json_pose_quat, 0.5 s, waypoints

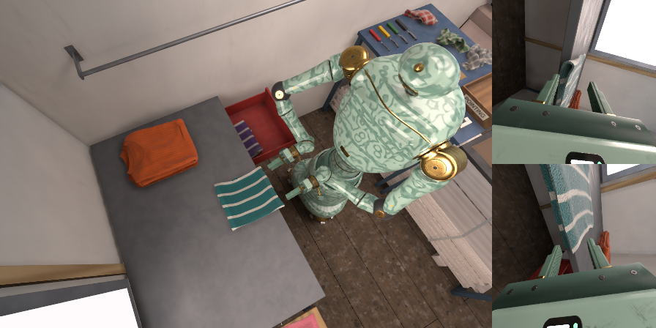R 447 -136 815, 93 1 -37, 37 0 93, 49. L 450 38 811, 97 1 -23, 23 0 97, 55. Base. Camera 785 197 1996, -18 -32 -93, -88 47 1
{"right": {"position": [0.447, -0.136, 0.815], "rotation": [0.394, 0.586, 0.586, 0.399], "gripper": 0.049}, "left": {"position": [0.450, 0.038, 0.811], "rotation": [0.436, 0.553, 0.557, 0.440], "gripper": 0.055}, "base": [0.000, 0.000, 0.000]}

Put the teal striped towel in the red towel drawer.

{"right": {"position": [0.466, -0.136, 0.790], "rotation": [0.419, 0.569, 0.568, 0.423]}, "left": {"position": [0.471, 0.038, 0.785], "rotation": [0.476, 0.523, 0.523, 0.476]}}
